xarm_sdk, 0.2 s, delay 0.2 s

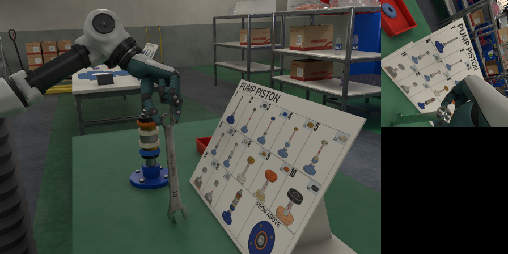R 476 -469 1019, -3 -45 -89, 100 -8 1, 12, tips 13 28 124, 15 65 125, 6 45 63, -10 43 56, -22 41 51. Base. Camera 240 -1144 1209, 38 88 -29, 91 -40 -4
arm.set_servo_cartesian([476.5, -469.3, 1018.5, 179.6, 27.1, 85.2])
arm.set_gripper_position(102)
arm.move_thumb(13.4, 28.1, 124.2)
arm.move_index(15.3, 64.6, 125.2)
arm.move_middle(6.3, 44.7, 63.1)
arm.move_ring(-9.9, 42.7, 55.7)
arm.move_little(-21.8, 41.4, 50.6)
base.move(0.0, 0.0, 0.0)

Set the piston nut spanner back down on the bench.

arm.set_servo_cartesian([478.5, -418.6, 991.1, 180.1, 19.3, 85.5])
arm.set_gripper_position(0)
arm.move_thumb(17.4, 46.1, 119.2)
arm.move_index(18.1, 47.2, 119.5)
arm.move_middle(6.2, 44.5, 62.9)
arm.move_ring(-9.7, 43.1, 55.8)
arm.move_little(-21.4, 41.4, 50.6)
